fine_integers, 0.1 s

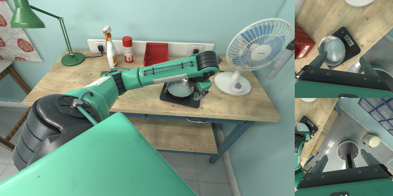R 501 20 418, 0 0 -100, 0 -100 0, 110. L 616 316 131, 30 25 -92, -20 -93 -32, 108. Camera 107 62 632, 43 51 -74, 76 -65 0
50107,2044,41798,31397,-10,-40,11000,61578,31615,13125,-27978,3548,-3884,10761

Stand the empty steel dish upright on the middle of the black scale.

50112,2035,41812,31409,-8,-22,11000,61503,31441,16406,-27938,3573,-3782,11000
